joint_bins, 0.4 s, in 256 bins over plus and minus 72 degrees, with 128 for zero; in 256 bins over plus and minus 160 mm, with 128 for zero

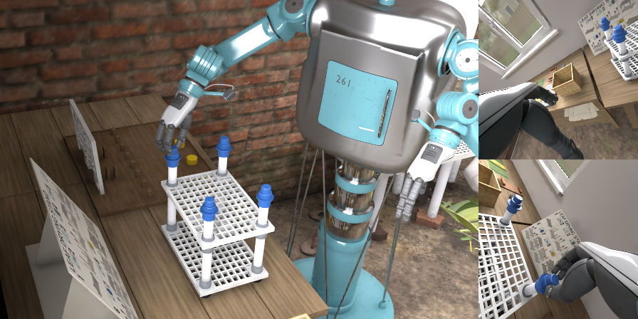R joints 41 42 -29 112 30 -88 34, 531 -289 284, 5 -9 -99, 100 -1 5, 23, tips 15 25 124, 21 64 125, 4 62 125. L joints 20 43 -6 144 38 -107 38, 387 272 310, 0 0 -100, -100 0 0, 96, tips 15 12 123, 21 -106 124, 4 -106 125. Torso joints 357. Base. Camera 1481 524 1037, -71 -46 -53, -58 81 7

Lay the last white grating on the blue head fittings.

131 136 138 128 139 123 125 106 128 125 128 128 134 128 128 135 128 128 128 128 128 128 128 128 255 128 128 128 128 128 128 128 128 128 128 128 128 128
